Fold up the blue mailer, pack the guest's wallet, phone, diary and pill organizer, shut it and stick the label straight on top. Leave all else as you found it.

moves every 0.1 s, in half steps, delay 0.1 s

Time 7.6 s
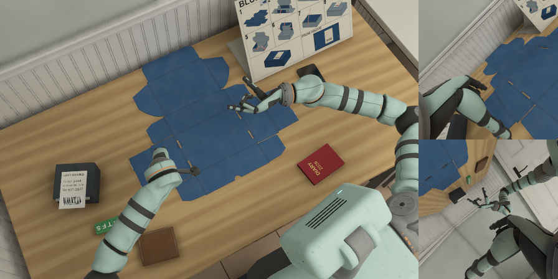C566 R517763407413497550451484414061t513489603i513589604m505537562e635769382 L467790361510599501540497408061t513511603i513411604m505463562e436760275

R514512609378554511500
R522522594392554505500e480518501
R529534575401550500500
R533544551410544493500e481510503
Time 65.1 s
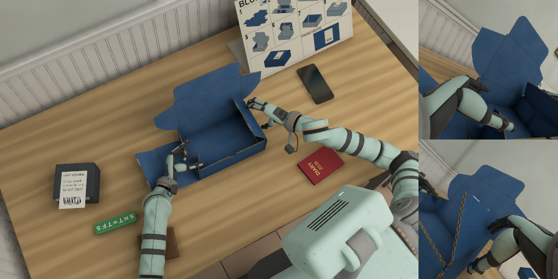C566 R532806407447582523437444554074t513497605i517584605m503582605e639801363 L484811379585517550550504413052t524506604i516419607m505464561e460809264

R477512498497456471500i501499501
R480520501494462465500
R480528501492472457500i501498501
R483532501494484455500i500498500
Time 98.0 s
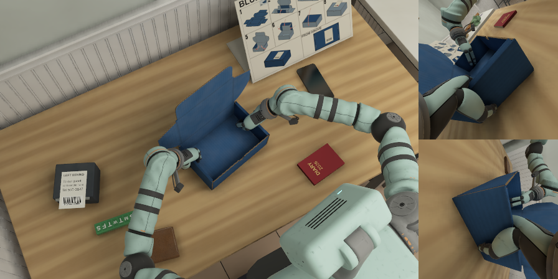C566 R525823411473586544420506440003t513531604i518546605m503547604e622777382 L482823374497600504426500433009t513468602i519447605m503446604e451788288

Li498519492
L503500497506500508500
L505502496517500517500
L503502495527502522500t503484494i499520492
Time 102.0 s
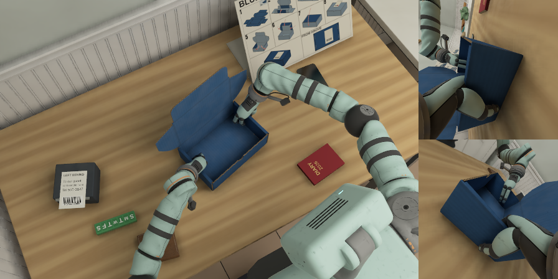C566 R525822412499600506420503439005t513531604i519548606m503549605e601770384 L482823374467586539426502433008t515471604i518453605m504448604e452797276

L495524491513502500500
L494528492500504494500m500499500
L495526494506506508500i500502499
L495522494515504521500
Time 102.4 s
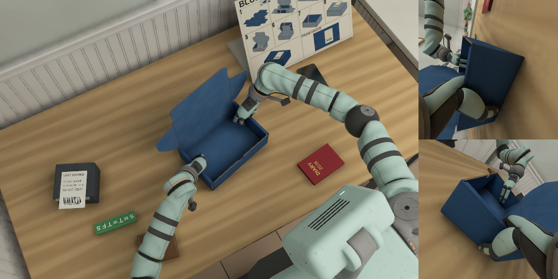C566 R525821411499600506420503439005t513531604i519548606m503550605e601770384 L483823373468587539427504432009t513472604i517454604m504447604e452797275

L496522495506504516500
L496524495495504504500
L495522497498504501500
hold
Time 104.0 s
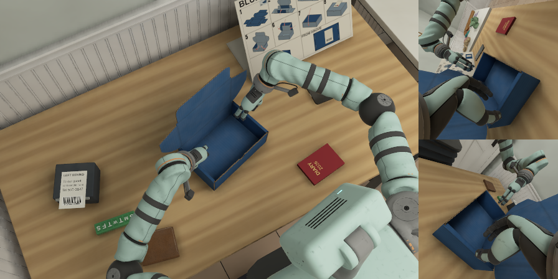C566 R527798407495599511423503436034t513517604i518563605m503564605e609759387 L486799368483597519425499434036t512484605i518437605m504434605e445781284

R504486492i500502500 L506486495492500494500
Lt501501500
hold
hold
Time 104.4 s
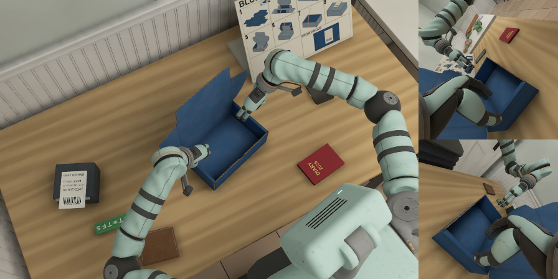C566 R527795405494599512425503434041t513513604i518566605m503566605e612757387 L487797367488599512425499433040t512486605i518435606m504434605e444776286

Lt500501500
R509496495500508500500t500495500i500505500m501506500 L502498490500502500500
R519496492498522501500t500489500i500511500m501511500 L505500478497506497500
R526494491497530500500t500484500i500515500m500516500 L508498469496506495500
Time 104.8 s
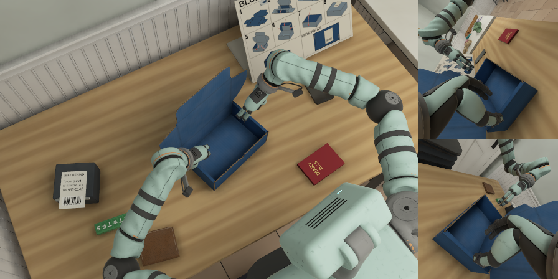C566 R529795405494599512421503438045t513511604i518569605m503568605e613757387 L487797366489599512424500434040t513487605i518435606m504434605e443776285

R529492491497532500500t500482499i500516500m500518500 L510498465495506497500
R528492492496534501500t500482496i500517496m500518497 L510500465495508497500
R528492492496534501500t500485495i500516494m500517495 L508500467495508497500
R528492492497534500500t500489495 L508498467495508497500
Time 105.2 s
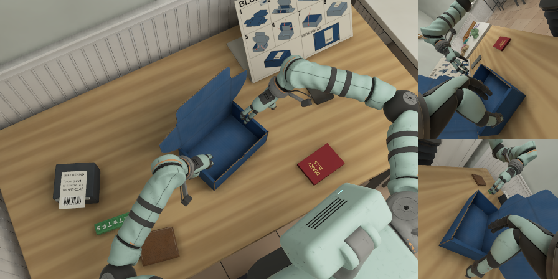C566 R535793403497599511408501460081t513490603i518590604m503590604e624755387 L489797358492599509421500439040t513487605i518435606m504434605e442776281

R528492492497532500500i500509495 L508498467495508497500e497506487
R528492490496532501500i500506496m500502499 L508498467495508497500
R528494490496534501500i500505497 L508498467496508495500
R528494492497534500500 L508500467496508495500
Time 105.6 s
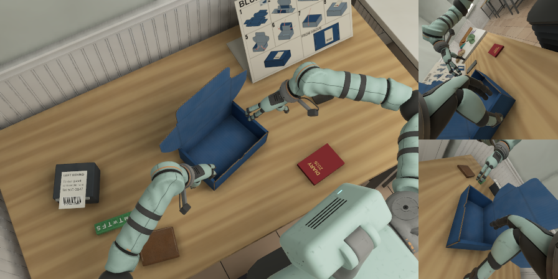C566 R541792401499600509401500486081t513482599i518596601m503598601e633752385 L491797351495600506417500444040t513487605i518434606m504434605e440776277

R528492492497532500500 L508498467495508497500
R528490492497532500500 L508498467495508497500
R528492492497534500500 L508500467495508497500
R528492490497534500500 L508498467495508497500
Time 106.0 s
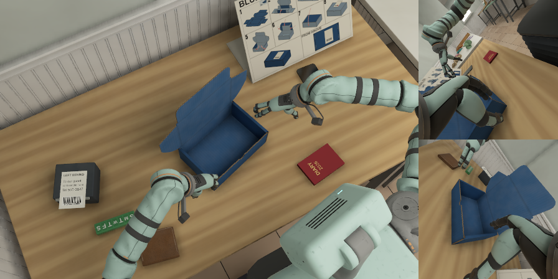C566 R547791400501600507401500512081t513481599i518596601m503598601e641748382 L493797344498600503414500449040t513487605i518434606m504434605e439775273

R529492491497532500500 L508498467495506497500
R520494493497524500500 L508498475496506498500
R509496495498512501500 L502498487
hold
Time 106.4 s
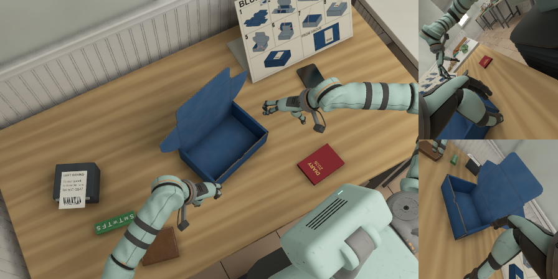C566 R552790398502600505405500532081t513481599i518596601m503598601e646744380 L495797338500600500412500453040t513487605i518434606m504434605e438774269

hold
B499501499
B493505489
B482512472
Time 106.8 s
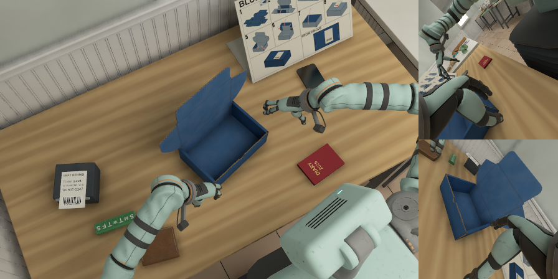C566 R552790398501600504406500533081t513481599i518596601m503598601e647744379 L495797338500600500411500454040t513487605i518434606m504434605e438774269

Ri500503498 B472519457
R501490486502500499500i500503498 B468522449
B469521451
B475516462
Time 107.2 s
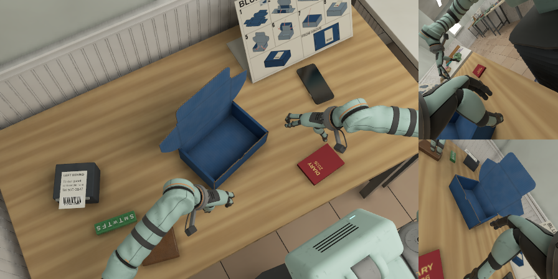C566 R569789384503600505411500546081t513481599i518596601m503598601e658744356 L503797331500600501406500466040t513487605i518434606m504434605e437774271

B487509480
L502502512
hold
hold
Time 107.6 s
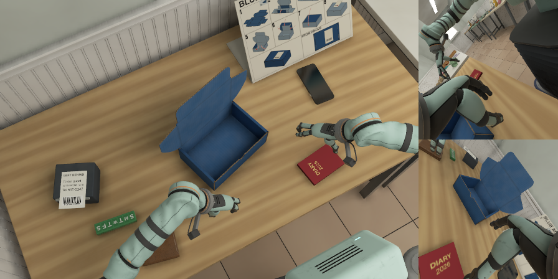C566 R574790379503600504414501550081t513481599i518596601m503598601e663744342 L506798330500600500404500471040t513487605i518434606m504434605e437775274

hold
hold
hold
hold
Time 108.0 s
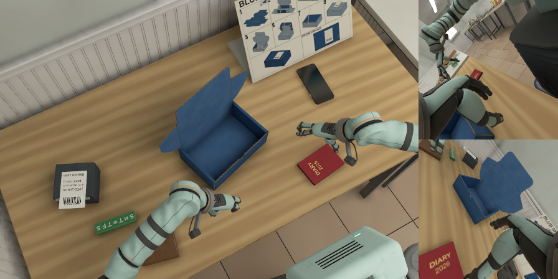C566 R574790378503600504413500550081t513481599i518596601m503598601e663744342 L506797329500600500404500471040t513487605i518434606m504434605e437774273

hold
hold
R514520491498516501500 L484496485
R528544484498534504500 L465496472
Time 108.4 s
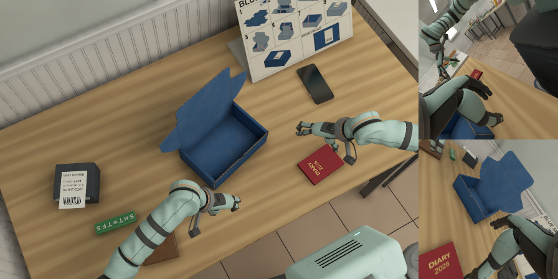C566 R574791379503600504414501552081t513481599i518596601m503598601e663744342 L506797330500600500404500471040t513487605i518434606m504434605e437774273

R533552483498538504500 L457496468
R531552484497538503500 L459498470
R532554486497538503500 L460498471
R529550488498536501500 L461498473
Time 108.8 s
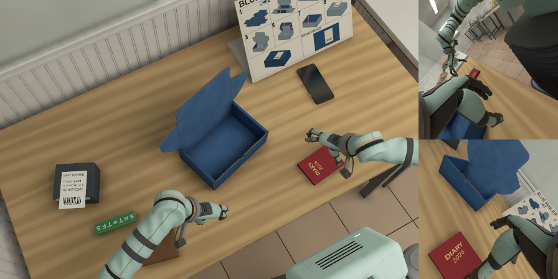C566 R581803375501600501433500574081t513481599i518597601m503598601e667747339 L496797323500600501404500471040t513487605i518434606m504434605e433772263

R516528491498522501500 L477498483
R505506493 L492498494
hold
hold
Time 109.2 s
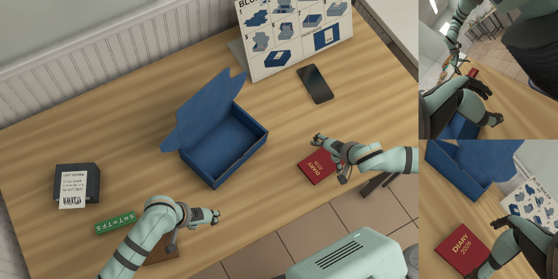C566 R584809374500600500444500583081t513481599i518597601m503598601e669750337 L492797321500600500404500471040t513487605i518434606m504434605e431769256

R501524502t500499500i500504497
R501550502i500502498m500501499
R501558502i500501498
R501556502503498500500i500501498
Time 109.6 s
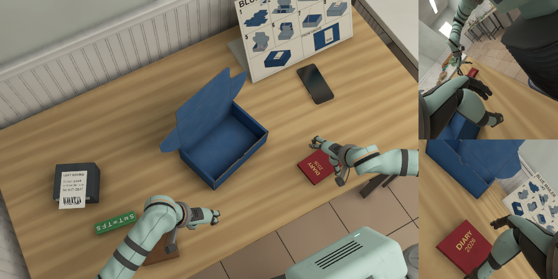C566 R584816375500600499444500583081t513481599i517597601m503599600e668754337 L492797321500600500404500471040t513487605i518434606m504434605e431769256

R502544499i500502498
R500530497i500503497
R500516497500500500500i501503497
Ri501503497
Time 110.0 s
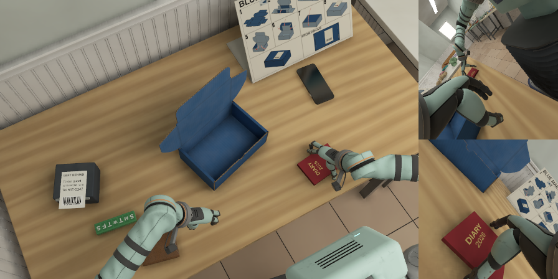C566 R584826375500600500443500582081t513480599i517595601m503599600e668761337 L492797321500600500404500471040t513487605i518434606m504434605e431769256

Ri501503497
Ri500503497
Rt500503502i500497502m500497502
Rt500506503i500489504m500495503
Rm500495503
Rt500507503i500494502m500495503
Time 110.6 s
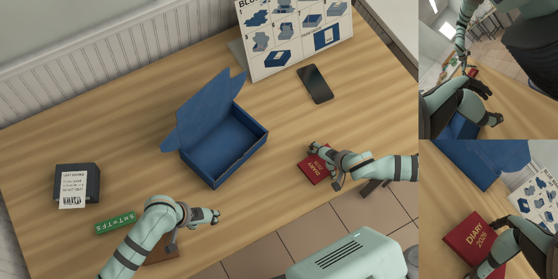C566 R584826375500600500443500582081t513484601i518589604m503596602e668761337 L492797321500600500404500471040t513487605i518434606m504434605e431769256

Ri500503499m500495503
Rt500504502m500495503
Rt500502501m500495502
Rt500499499m500494500
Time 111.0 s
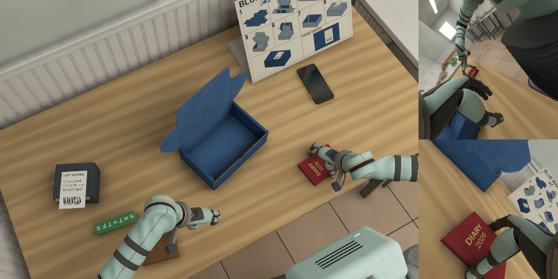C566 R584826375500600500443500582081t513488603i518590604m503590605e668761337 L492797321500600500404500471040t513487605i518434606m504434605e431769256

hold
Rm500496500
Rm500495500
Rt500508503i500494502m500497501
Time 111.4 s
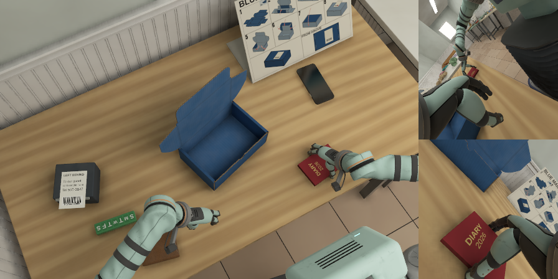C566 R584826375500600500443500582081t513488602i518590604m504585605e668761338 L492797321500600500404500471040t513487605i518434606m504434605e431769256

Rt500519504i499487503m500493500
Rt501529504i499482504m500491501
Rm500489500
Rt501532503i500480502m500483499
R500498500t501531503
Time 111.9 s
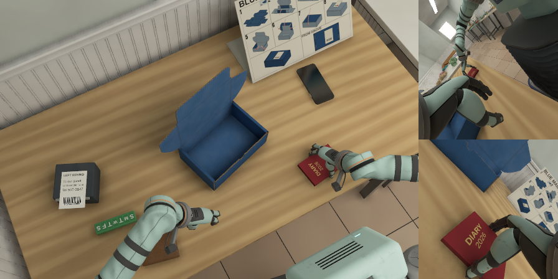C566 R585826375500600500443500582081t513492604i517585605m503584606e668761338 L492797320500600500404500471040t513487605i518434606m504434605e431769256

R500490500
R500478497i500483502m500485499
R500456497
R500440497
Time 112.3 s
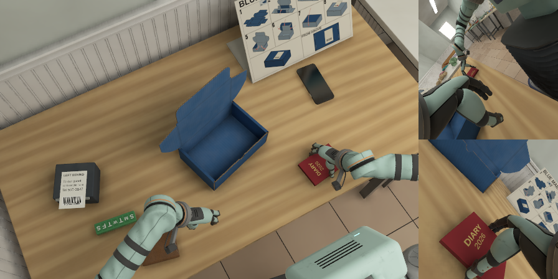C566 R584824375500600500443500582080t513490603i518583606m503582605e668760338 L492797321500600500404500471040t513487605i518434606m504434605e431769256

R502434499
R500440497
R500462497
hold
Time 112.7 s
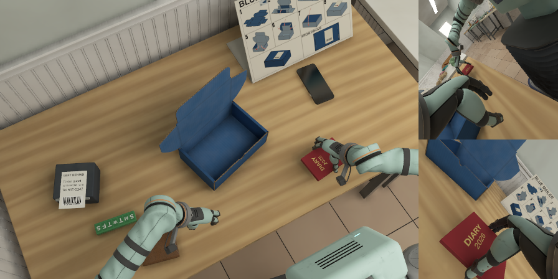C566 R584811375500600501443500582080t513490603i518583606m503583605e669752337 L492797321500600500404500471040t513487605i518434606m504434605e431769256

hold
hold
R470466505500494500500
R438438510500490500500
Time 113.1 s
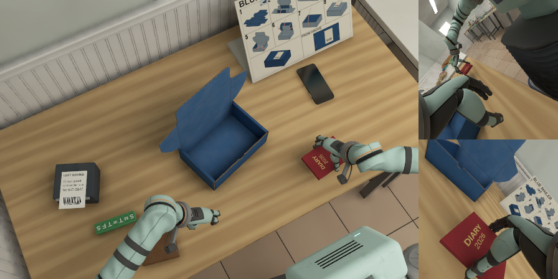C566 R584809375500600500442500582080t513490603i518583606m503583605e669751337 L492797321500600500404500471040t513487605i518434606m504434605e431769256

R421442512500490500500e436490549
R411458513500492500500
R405474512500494500500t500532503
R404490513501496502500
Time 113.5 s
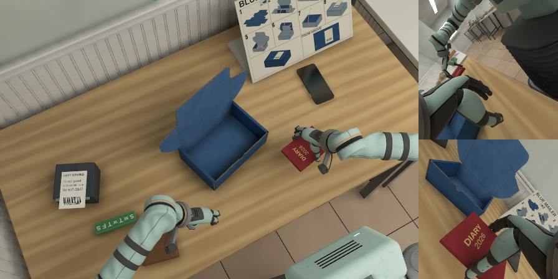C566 R565798378500600500437500577080t513490603i518583606m503583605e656750347 L492797321500600500404500471040t513487605i518434606m504434605e431769256

R402496515501496502500
R402496515501496502500
R402496515501496502500
R402498515501496502500
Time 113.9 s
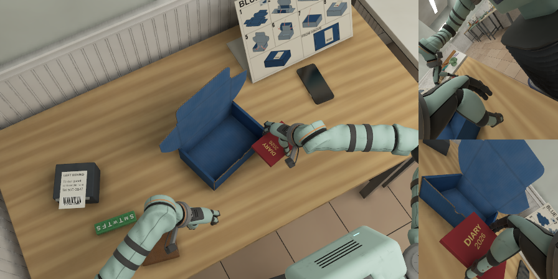C566 R543798382500600499434501575080t513490603i518583606m503583605e635753356 L492797321500600500404500471040t513487605i518434606m504434605e431769256

R402498515501496502500
R402498515501496502500
R405504515503496503500
R409518514503496503500
